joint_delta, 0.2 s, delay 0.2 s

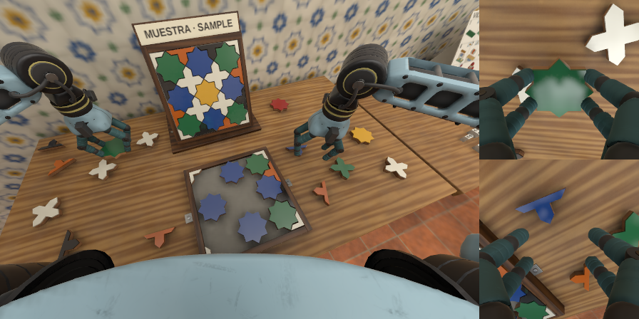R joints 109 61 -101 123 -79 89 -17, 394 -207 68, 0 1 -100, -20 -98 0, 62, tips 19 -40 131, 19 39 131, -19 39 131, -19 -39 131. L joints 93 80 -85 115 -89 99 -37, 408 366 67, -1 6 -100, 31 -95 -6, 50, tips 19 33 131, 19 -33 131, -19 -33 131, -19 33 131. Torso joints 572. Base. Head 0 57. Camera 122 0 438, 54 0 -84, 0 -100 0

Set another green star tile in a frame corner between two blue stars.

R511588472384470526568501t500500500i500500500m500500500r500500500 L538375469629546508762485t500492499i500514497m500513497r500487498 T499 B500500500 E499500
